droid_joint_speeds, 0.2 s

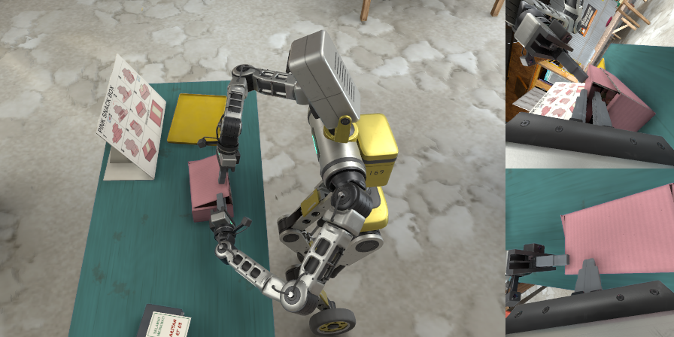R joints 78 36 -78 119 74 -81 76, 408 -48 131, 22 28 -94, 11 -96 -26, 0. L joints 50 46 -78 96 -13 39 -4, 415 12 106, 3 -100 -2, -31 1 -95, 12. Torso joints 378. Base. Camera 386 942 1422, -5 -62 -78, -100 10 -1

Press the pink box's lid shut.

[-0.01, 0.01, 0.00, 0.01, -0.01, 0.00, 0.01, 1.00, -0.06, 0.31, 0.09, 0.02, 0.06, 0.30, -0.03, 0.90, 0.000, 0.000, 0.000, 0.00]
